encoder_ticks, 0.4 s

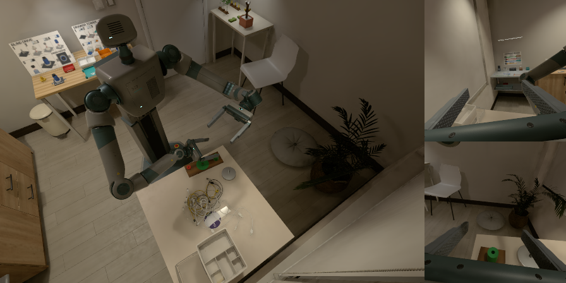R joints 50 31 -94 114 5 -26 -131, 490 117 173, 33 84 -43, 93 -37 -1, 128. L joints 51 30 -29 98 116 -67 136, 622 34 538, -3 -99 -10, -100 3 3, 128. Torso joints 824. Base. Camera 956 -408 1290, -37 42 -83, 77 64 -2
2613,2398,979,3348,2109,1754,553,128,2628,2386,1720,3159,3371,1290,3593,128,824,0,0,2048

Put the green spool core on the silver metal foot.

2659,2390,916,3337,2162,1701,549,128,2628,2386,1720,3159,3371,1290,3593,128,824,0,0,2048
